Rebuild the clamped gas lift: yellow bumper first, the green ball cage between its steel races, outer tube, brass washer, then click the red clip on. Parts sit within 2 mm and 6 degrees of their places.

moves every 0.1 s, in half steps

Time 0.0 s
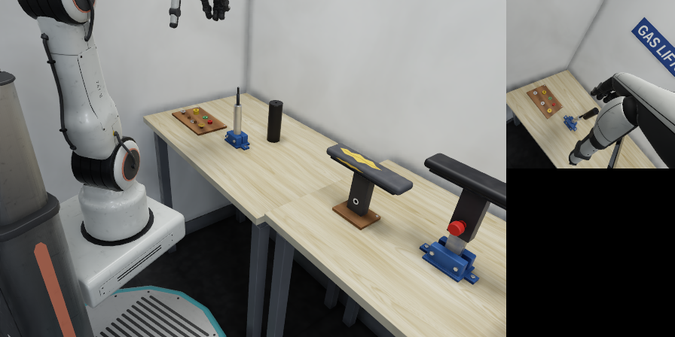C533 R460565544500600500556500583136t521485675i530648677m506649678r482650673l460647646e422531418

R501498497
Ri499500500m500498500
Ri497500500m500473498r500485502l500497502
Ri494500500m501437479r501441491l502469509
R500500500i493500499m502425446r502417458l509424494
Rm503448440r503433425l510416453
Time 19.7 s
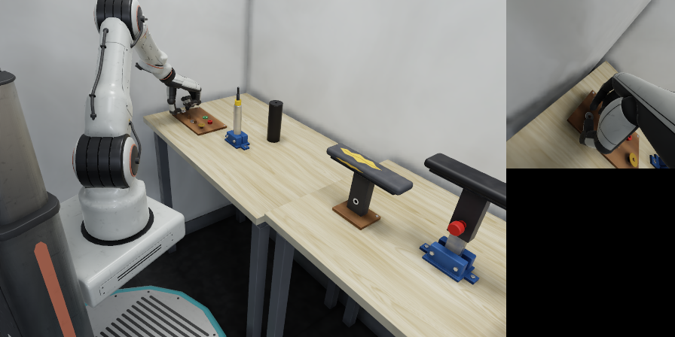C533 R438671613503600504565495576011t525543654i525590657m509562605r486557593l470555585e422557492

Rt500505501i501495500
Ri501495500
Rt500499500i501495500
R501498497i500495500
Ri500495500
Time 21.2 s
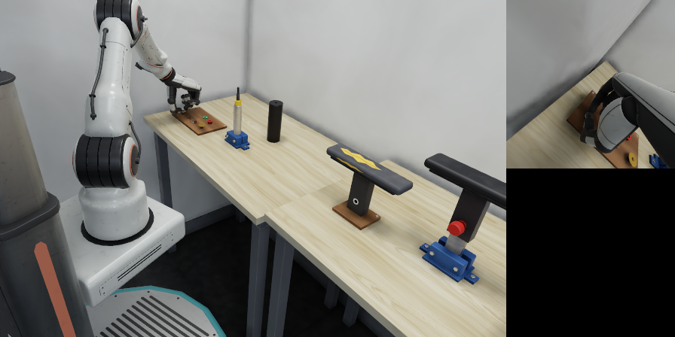C533 R438670613503600504565495576005t525546655i526582657m509562597r486558586l470557578e422557492

R501476497m500500501
R504470494r499500501
R514458485
R527446474
R543436458500502500500
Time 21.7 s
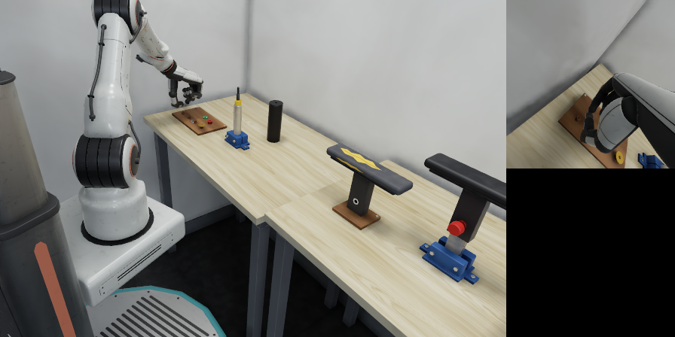C533 R441661610503600504565495576005t525546655i526582657m509562598r486558587l469557579e423552487

R554432448498504501500
R563430441498506501500
R564432439498506501500
R564436439498506501500
R566438438498506501500
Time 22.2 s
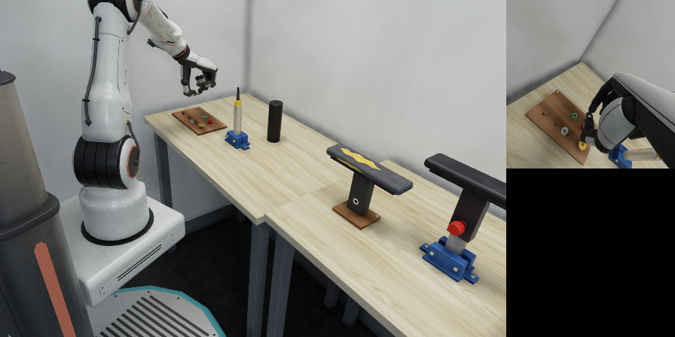C533 R457644595503600504568495573005t525546655i526582657m509562598r486558587l469557579e428541470

R568440437497506499500
R567440435499506498500
R567442435500506500500
R569442435498506501500
R569446435497506499500
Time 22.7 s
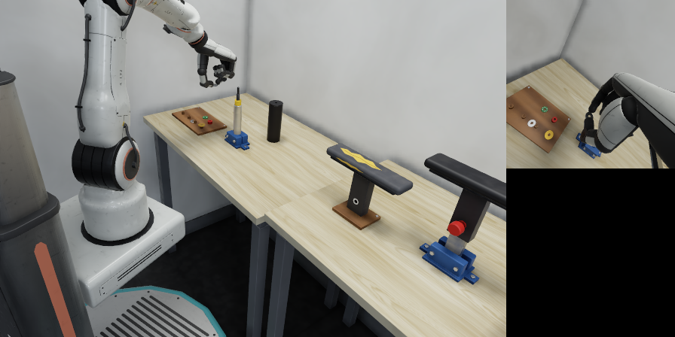C533 R475628578503600504572495569005t525546655i526582657m509562598r486558587l469557579e430534453

R569448435497506499500
R571450434
R569456435498504501500
R554470448
R539484464499504498500
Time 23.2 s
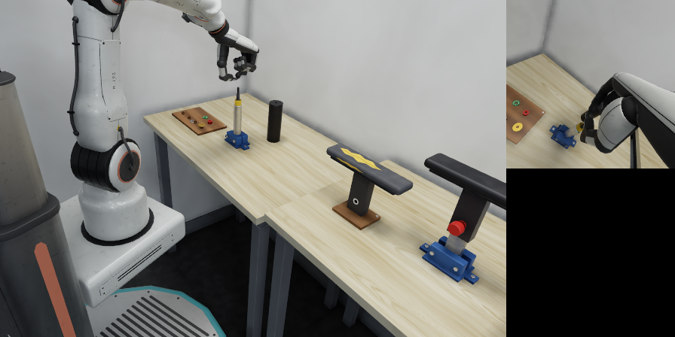C533 R492617562502600503574496567005t525546655i526582657m509562598r486558587l469557579e430531441

R519498481
R508504491
hold
hold
hold
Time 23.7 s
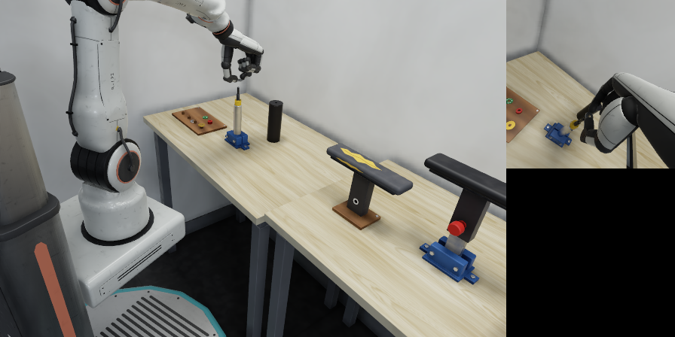C533 R495617559503600503575496566005t525546655i526582657m509562598r486558587l469557579e430531440

hold
R499502498
R498506501
R498510501
R498510501
R499508498
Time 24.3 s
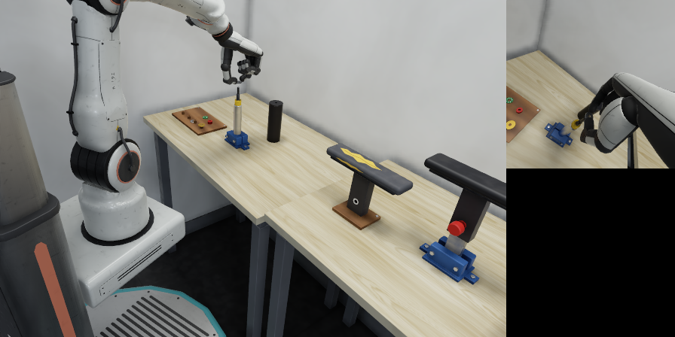C533 R495619560503600503575496566005t525546655i526582657m509562598r486558587l469557579e430531441

R499508498
R499508498
R499510498
R499510498
R499510498
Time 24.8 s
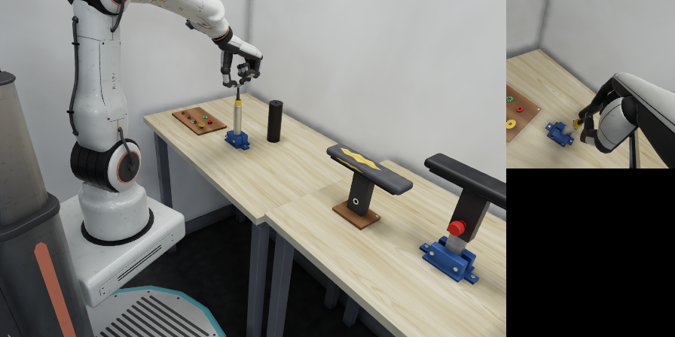C533 R495622560503600503575496566005t525546655i526582657m509562598r486558587l469557579e430531442

R499508498
R501508497
R501508497
R499510498
R499508498
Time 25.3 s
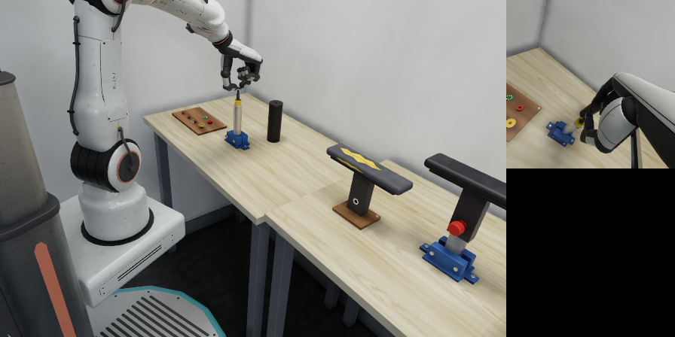C533 R495625560503600503575496566005t525546655i526582657m509562598r486558587l469557579e430532442

R499508498
R499508498
R499510498
R501510497
R501508497
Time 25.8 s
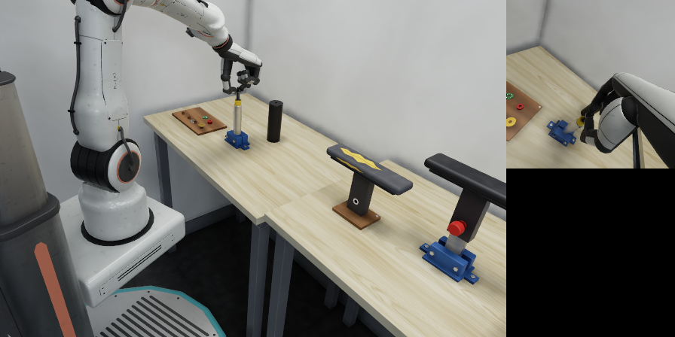C533 R495628560503600503575496566005t525546655i526582657m509562598r486558587l469557579e431532443

R499506498
R499504498
hold
hold
hold
Rt500502499i500498499
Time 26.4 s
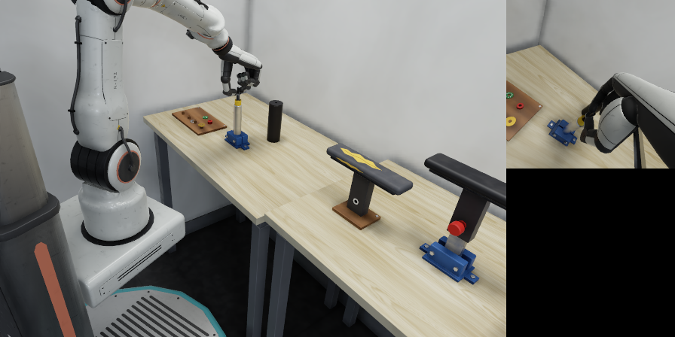C533 R495629560503600503575496566005t525546655i526582657m509562598r486558587l469557579e431532444

Rt500500499i500499500
Rt500499500i500501500
Rt500498500i500502500
Rt500497501i500503500
Rt500497500i499506500m500500503r500500502l500499502
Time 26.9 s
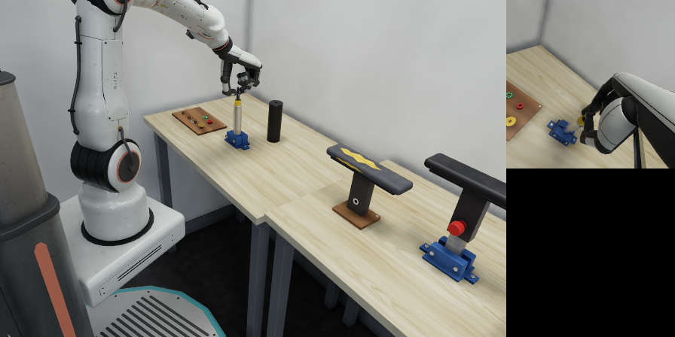C533 R495629560503600503575496566008t524544655i526585657m509562598r486558587l469557579e431532443

Rt500499500m500499504r500500503l500500502
Rt500501500m500499505r500499504l501500502
Rm499500503r500500503l501500502
Rm499501503r500500503l501500502
Rl500500502
Rm500500502r500499502
Rl501499501
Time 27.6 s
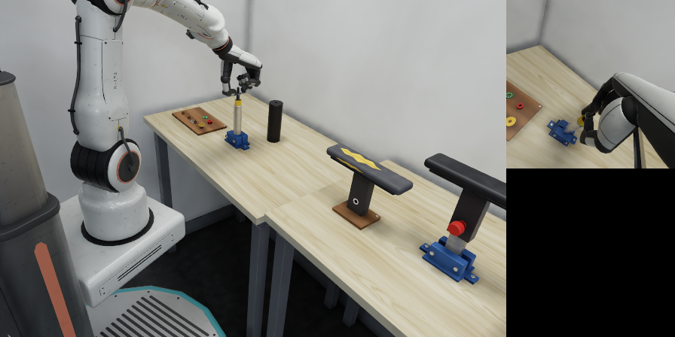C533 R495629560503600503575496566010t524544655i525589657m509561605r486557594l470556584e431532443

Rl501499501
hold
R499492498t500499499i500501499
R499480498
R499466498t500499500
R500456500
